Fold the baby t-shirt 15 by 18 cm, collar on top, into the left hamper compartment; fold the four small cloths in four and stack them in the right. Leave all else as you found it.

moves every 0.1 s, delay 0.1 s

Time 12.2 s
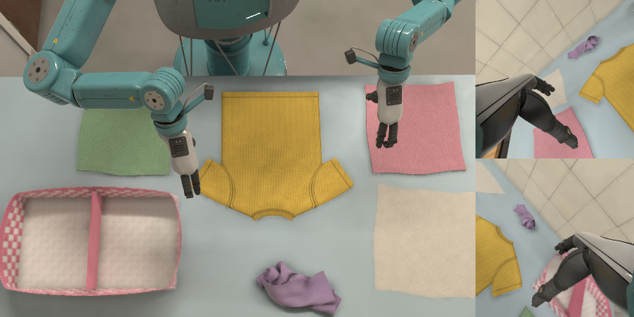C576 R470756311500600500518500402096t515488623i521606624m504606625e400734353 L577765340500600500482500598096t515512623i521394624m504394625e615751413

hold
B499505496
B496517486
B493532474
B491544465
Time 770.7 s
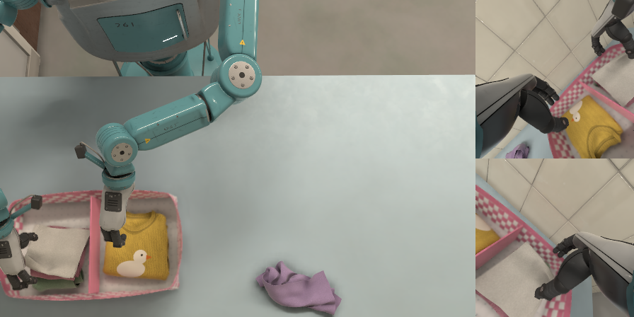C576 R378782262503600498503498400082t515498624i521595626m504595626e331737345 L431764280498599484509517598041t515481624i521425625m504425625e495733352

R505508501503501501500
R506510500503501500500
R505511500503501500500
R505511500503501501500
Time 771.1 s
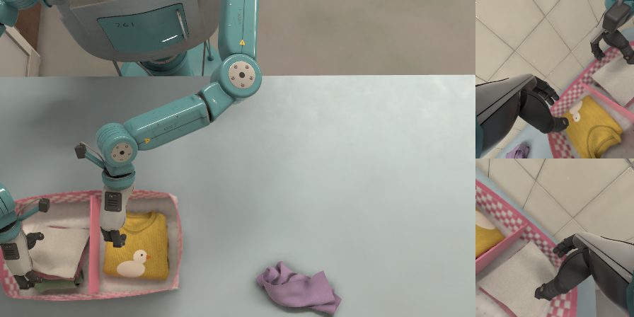C576 R380785262503600503501503400082t515498624i521595626m504595626e334738343 L431764280498599484509517598041t515481624i521425625m504425625e495733352

R505511500503501501500
R503510500503501500500
R503507500502501500500
R502505500
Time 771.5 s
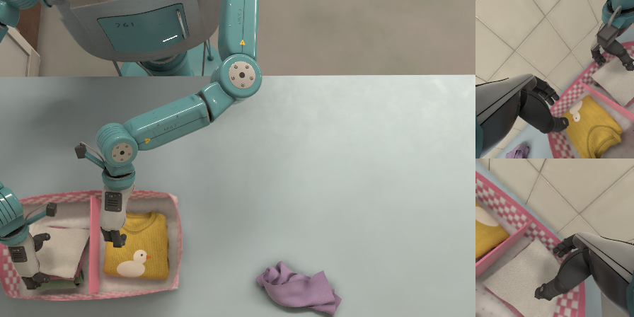C576 R382790262502600507500507400082t515498624i521595626m504595626e337739342 L431764280498599484509517598041t515481624i521425625m504425625e495733352

hold
hold
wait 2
R500501500
R500502500
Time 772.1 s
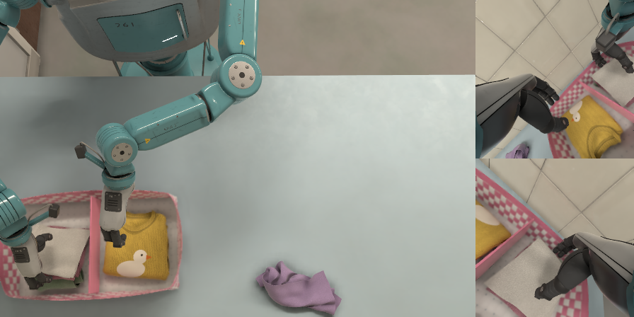C576 R382791262502600508500508400082t515498624i521595626m504595626e337740342 L431764280498599484509517598041t515481624i521425625m504425625e495733352

R500503500
R500504500
R500506500
R500506500
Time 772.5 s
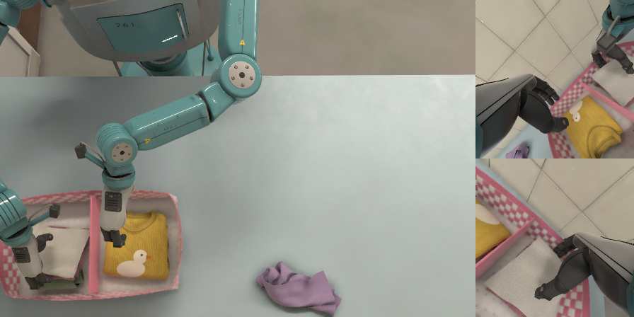C576 R382792262502600508500508400082t515498624i521595626m504595626e337740342 L431764280498599484509517598041t515481624i521425625m504425625e495733352

R500506500e500498500
R500506500
R499505500
R500506500
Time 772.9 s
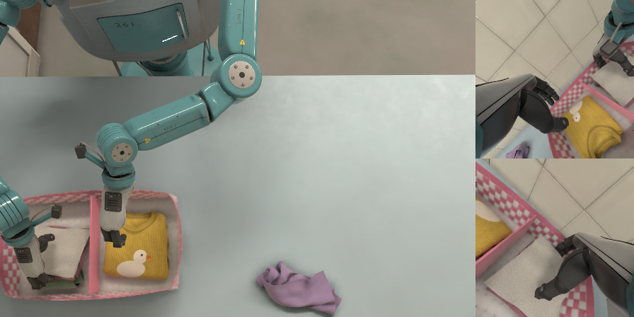C576 R382795262502600508500508400082t515498624i521595626m504595626e337740342 L431764280498599484509517598041t515481624i521425625m504425625e495733352

R500506500
R500506500
R500505500
R500506500
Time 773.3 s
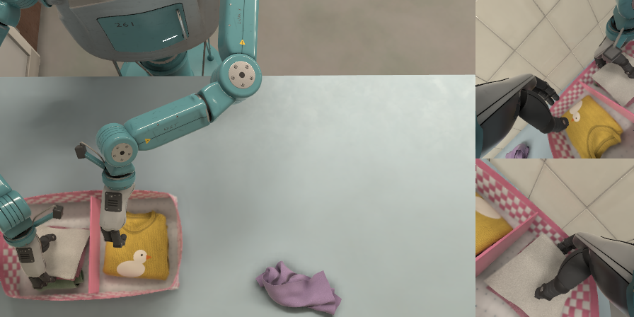C576 R382797262502600508500508400082t515498624i521595626m504595626e338741342 L431764280498599484509517598041t515481624i521425625m504425625e495733352

R500506500
R500506500
R500506501
R500506501
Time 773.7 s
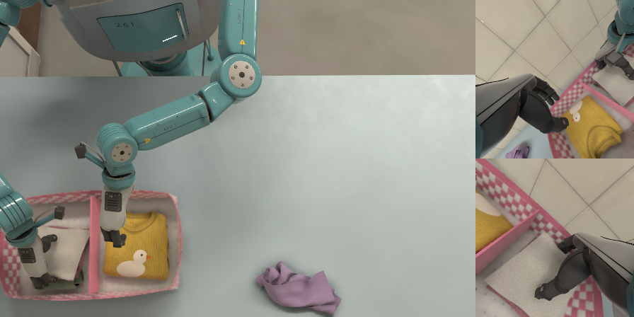C576 R382799262502600507500507400082t515498624i521596626m504595626e338742342 L431764280498599484509517598041t515481624i521425625m504425625e495733352

R500505500
R500505500
R500504500i499500500
hold
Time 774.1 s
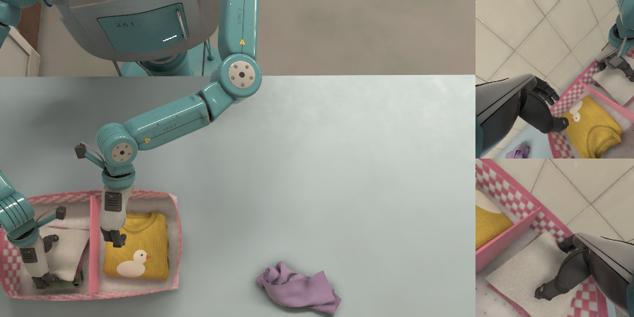C576 R382801262502600507500507400083t515498624i521596625m504595625e338743342 L431764280498599484509517598041t515481624i521425625m504425625e495733352

Rm500501500
Ri500499500
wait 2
R499502502
R499502503501500500500
R499502504
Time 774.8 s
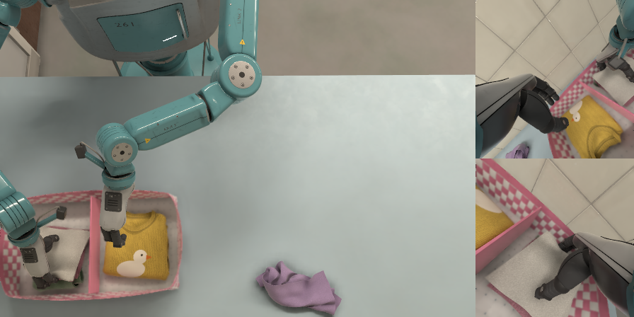C576 R382801263502600507500507400083t515498624i521596625m504597625e338743342 L431764280498599484509517598041t515481624i521425625m504425625e495733352

R499502505i500498500m500499499
R498502507502500500500
R498502508
R498502507
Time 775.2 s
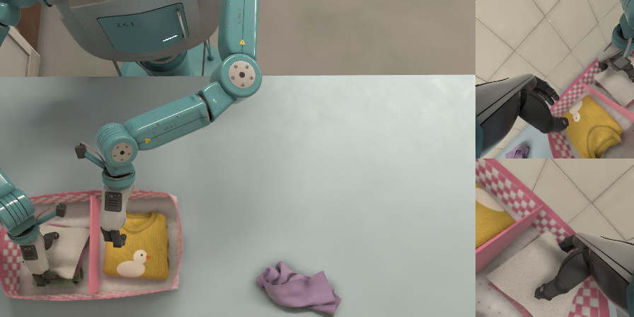C576 R382802265502600508500508400083t515498624i521596625m504596624e336743343 L431764280498599484509517598041t515481624i521425625m504425625e495733352

R498502506i501499501m501499501
R498502505
R499502504m500499501
Ri500498500
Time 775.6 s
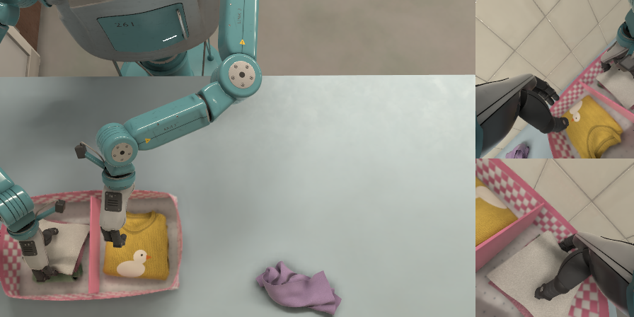C576 R381802267502600508500508400083t515498624i522596626m505596625e335743344 L431764280498599484509517598041t515481624i521425625m504425625e495733352

hold
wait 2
R499502501
R499502502501499500500i499498501
R499502504501498501500
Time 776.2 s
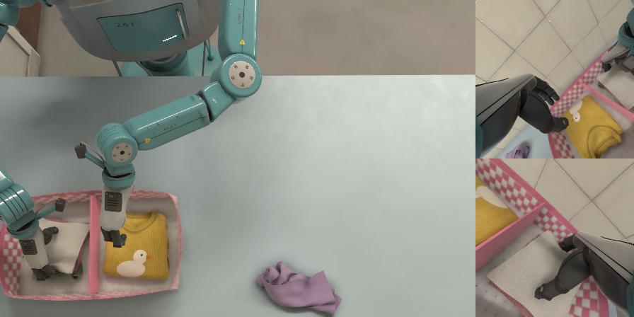C576 R381802267502600508500508400083t515498624i522596625m504596625e335743345 L431764280498599484509517598041t515481624i521425625m504425625e495733352

R499502505501498501500
R499502506501498500500
R499502507501498500500
R499502507502497500500
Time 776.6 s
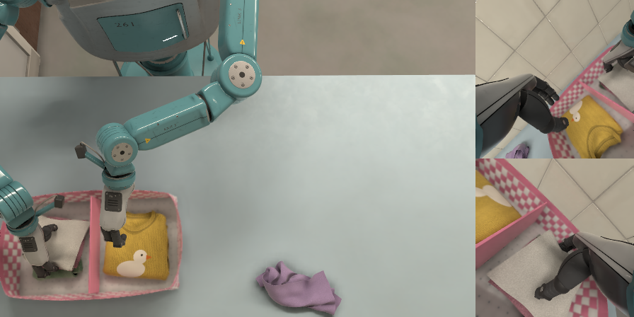C576 R381802269501600508503508400083t515498624i521596626m504596625e333743346 L431764280498599484509517598041t515481624i521425625m504425625e495733352

R499503507502497500500i500498500
R498503507501497500500
R498503507501497500500
R499502507501497500500
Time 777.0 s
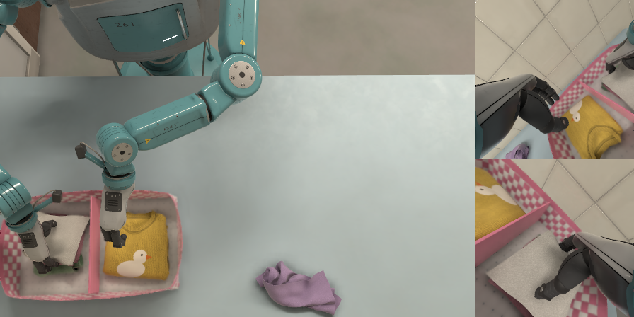C576 R381802272501600509508509401083t515498624i521596625m504596625e331743347 L431764280498599484509517598041t515481624i521425625m504425625e495733352

R499502506i501498500
R499502504501499501500
R500503503501499501500
R500502502501499500500i500498500
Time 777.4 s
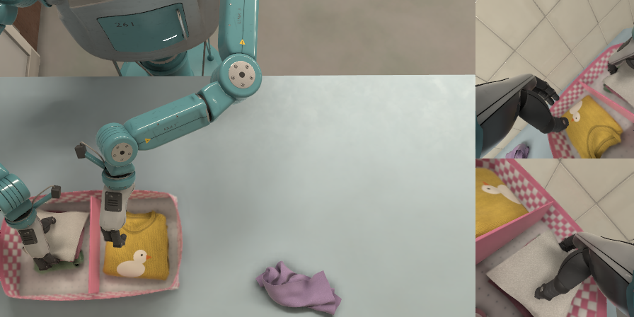C576 R381802274500600509510509401083t515498624i521595625m504596625e330742348 L431764280498599484509517598041t515481624i521425625m504425625e495733352

hold
hold
hold
R500500500m499500501
R500497499
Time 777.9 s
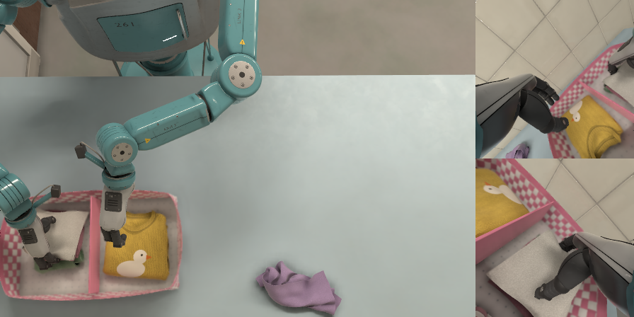C576 R380802274501600509510509401082t515498624i521595625m504595625e330742348 L431764280498599484509517598041t515481624i521425625m504425625e495733352

R500493499
R499489498i500499501
R499486498
R499484498i500500501m501500499
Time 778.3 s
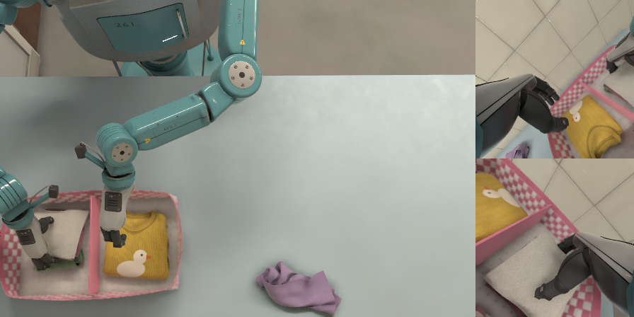C576 R380798273501600510510510401082t515498624i521594626m503596626e330741348 L431764280498599484509517598041t515481624i521425625m504425625e495733352

R499481497498500499500i500501500
R498479497497500499500
R497480499497500499500
R497480499497500499500
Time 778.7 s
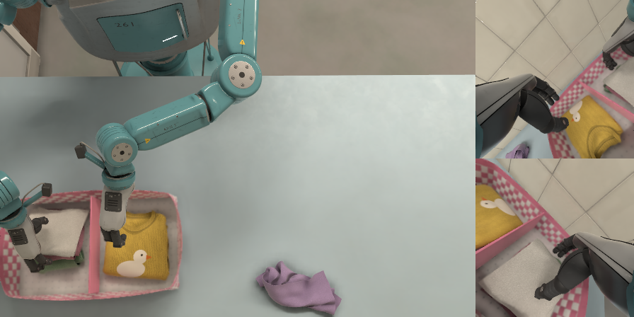C576 R379789272502600506510506401082t515498624i521595626m504596625e328738349 L431764280498599484509517598041t515481624i521425625m504425625e495733352

R497481500496500498500e493490504
R495481501496500498500
R493481502495500499500
R492481502493500499500
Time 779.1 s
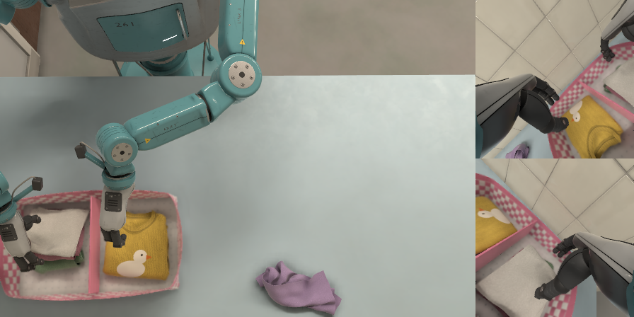C576 R377781272504600500510500401082t515498624i521595626m504596625e324735351 L431764280498599484509517598041t515481624i521425625m504425625e495733352

R493480502493500499500
R492481502493500498500
R492484502493500499500
R493487502494500499500
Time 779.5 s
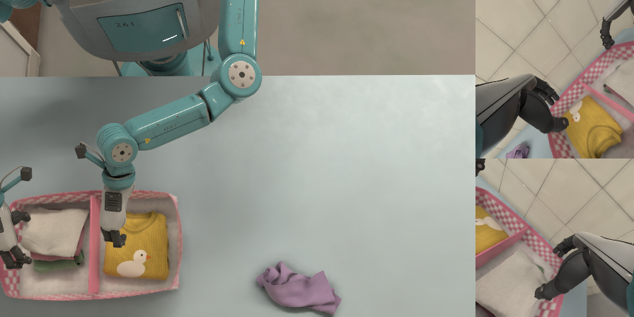C576 R375774272506599490510490401082t515498624i521595626m504596625e321733355 L431764280498599484509517598041t515481624i521425625m504425625e495733352

R495491502496500499500
R497494501497500499500
hold
hold
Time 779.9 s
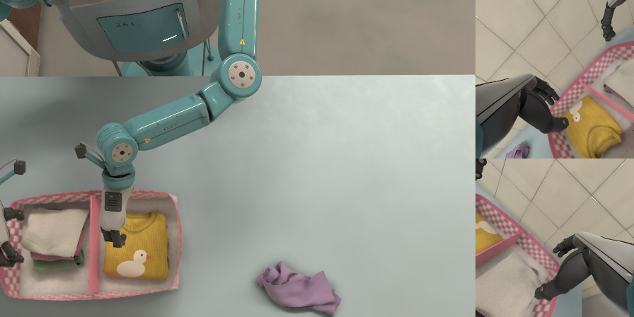C576 R373770273507599484510484402082t515498624i521595626m504596625e318731359 L431764280498599484509517598041t515481624i521425625m504425625e495733352

R500500500
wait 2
B500505498
B501514496
B502524493
B503533490
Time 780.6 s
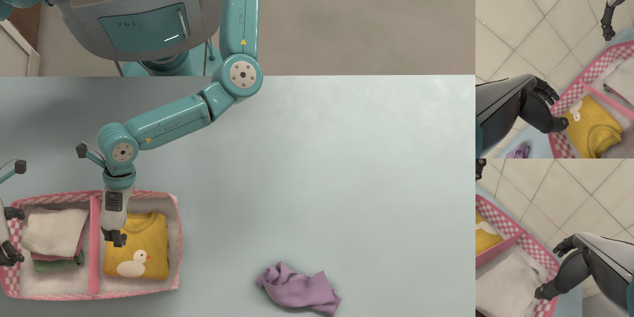C576 R374770273507598484509484402082t515498624i521595626m504596625e320731360 L432764281498599484510517598041t515481624i521425625m504425625e497733352

B504542487
B505549485
B505555484
B505559482
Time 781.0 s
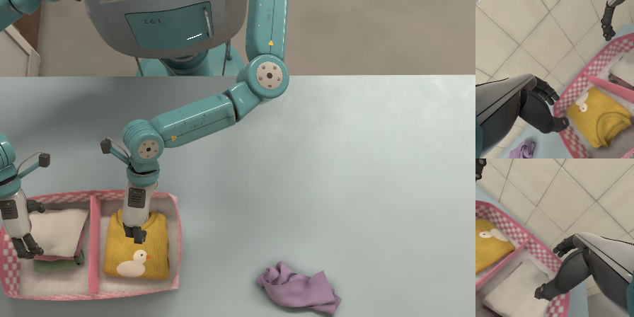C576 R386770278506598484505484402082t515498624i521595626m504596625e335731366 L445764282498599484513517598041t515481624i521425625m504425625e512733351

B506563481
B506565480
B506565480
B506564480
